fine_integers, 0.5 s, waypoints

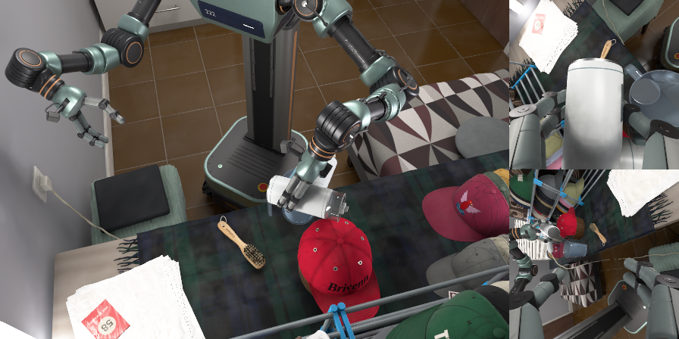R 619 -52 1039, -12 77 -62, 41 -53 -74, 86, tips 0 -52 146, 12 51 147, -12 51 147. L 524 424 977, 37 -22 -90, -93 -10 -35, 60, tips 0 39 145, 12 -40 146, -12 -37 146. Camera 997 629 1828, -48 -31 -82, -52 86 -2
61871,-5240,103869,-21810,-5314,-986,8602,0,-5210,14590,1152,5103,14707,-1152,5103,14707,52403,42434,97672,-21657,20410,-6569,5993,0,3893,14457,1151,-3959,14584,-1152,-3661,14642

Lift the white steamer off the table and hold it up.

61954,-4947,103860,-21852,-5254,-1093,8649,0,-5239,14588,1151,5139,14705,-1151,5139,14705,47299,24348,96768,-16769,25431,-9161,4520,0,-448,12785,1151,-298,13614,-1151,-274,13635
